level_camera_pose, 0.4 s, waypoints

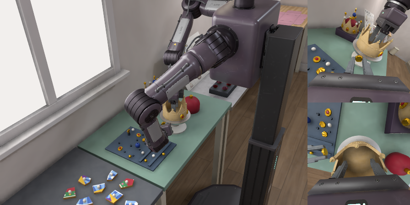R 66 846 1254, 0 100 0, 21 0 98, 71. L 4 870 1148, 20 34 92, 94 -31 -9, 22. Base. Camera 966, -3 54 84, 100 5 0
R517712563500600500521500598071 L501717537520534592594469491022 B500500500

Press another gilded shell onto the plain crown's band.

L512716542521521595598499479020
